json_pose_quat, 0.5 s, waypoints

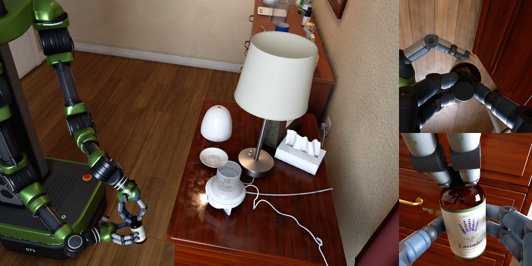R 574 -276 471, 98 17 10, 14 -95 28, 40, tips 0 -29 144, 12 28 145, -12 28 146. L 564 -259 533, 25 -25 -94, 97 8 23, 16, tips 0 16 144, 12 -17 146, -12 -17 146. Camera 865 -999 1596, -8 78 -62, 98 16 7
{"right": {"position": [0.574, -0.276, 0.471], "rotation": [0.043, 0.654, 0.154, 0.740], "gripper": 0.040, "thumb": [0.000, -0.029, 0.144], "index": [0.012, 0.028, 0.145], "middle": [-0.012, 0.028, 0.146]}, "left": {"position": [0.564, -0.259, 0.533], "rotation": [0.177, 0.678, 0.713, -0.005], "gripper": 0.016, "thumb": [0.000, 0.016, 0.144], "index": [0.012, -0.017, 0.146], "middle": [-0.012, -0.017, 0.146]}}

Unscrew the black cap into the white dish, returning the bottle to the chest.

{"right": {"position": [0.574, -0.276, 0.472], "rotation": [0.043, 0.656, 0.154, 0.738], "gripper": 0.025, "thumb": [0.000, 0.002, 0.133], "index": [0.012, 0.003, 0.137], "middle": [-0.012, 0.002, 0.137]}, "left": {"position": [0.563, -0.259, 0.532], "rotation": [0.163, 0.393, 0.903, -0.064], "gripper": 0.000, "thumb": [0.000, -0.010, 0.130], "index": [0.012, 0.007, 0.135], "middle": [-0.012, 0.007, 0.135]}}
